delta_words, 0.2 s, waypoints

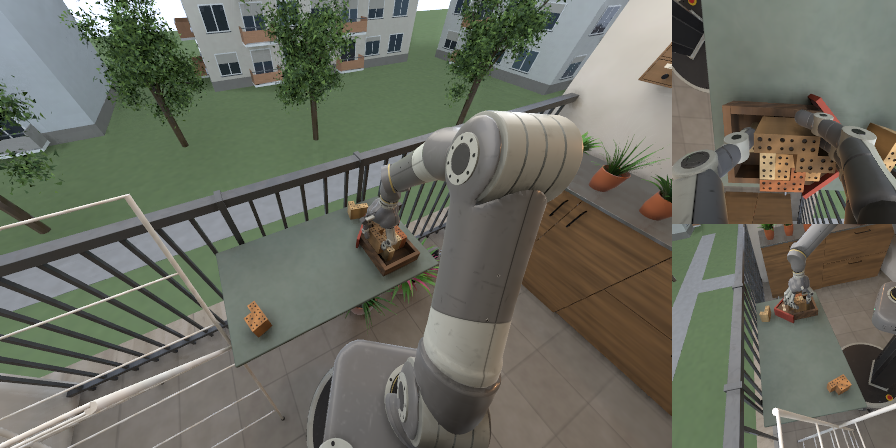R 160 685 524, -5 100 0, -47 -2 88, 77, tips 0 -48 176, 30 23 178, 0 53 179, -30 81 178. Base. Camera 805, 0 76 65, 100 0 0

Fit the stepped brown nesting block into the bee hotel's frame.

R down 13 tipaway 0 close 15t500519497i500500500m500483499r500490502 B500500500
